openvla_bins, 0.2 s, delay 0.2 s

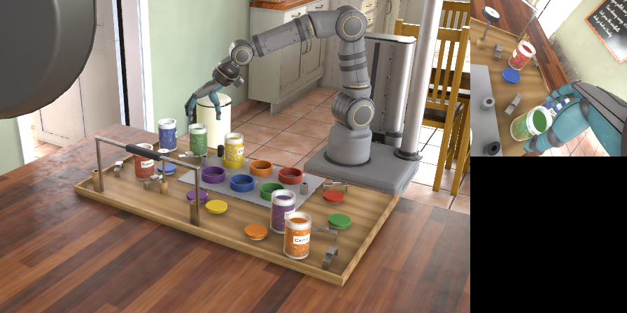R -91 -117 1601, -1 91 42, -100 1 -5, 68, tips 13 -1 105, 20 80 106, 5 79 105. Base. Camera 705, 2 -91 -42

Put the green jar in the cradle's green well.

128 128 128 128 128 128 216 128 128 128 128 128 128 128 128 128 128 128 128
